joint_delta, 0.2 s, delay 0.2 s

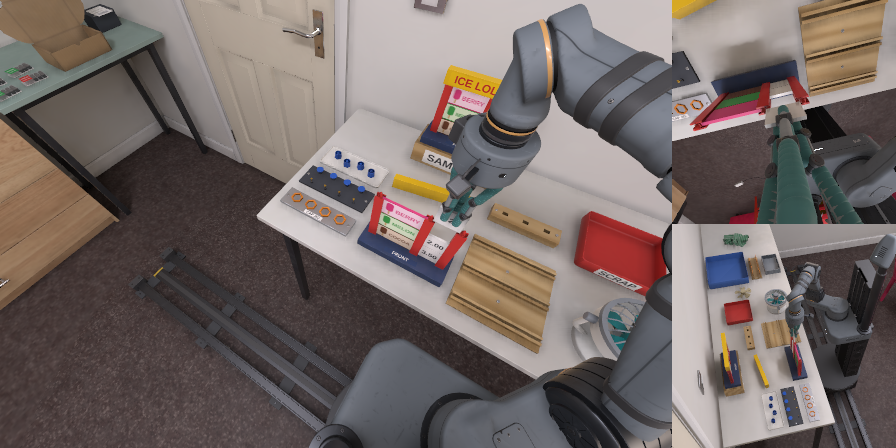R joints 38 -92 15 79 -33 104 -9, 385 180 220, 0 0 -100, 50 -87 0, 12. Torso joints 649. Base. Camera -1 206 670, 46 29 -84, 54 -84 0

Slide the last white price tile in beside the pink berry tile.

R544458523559549388547496 B500500500
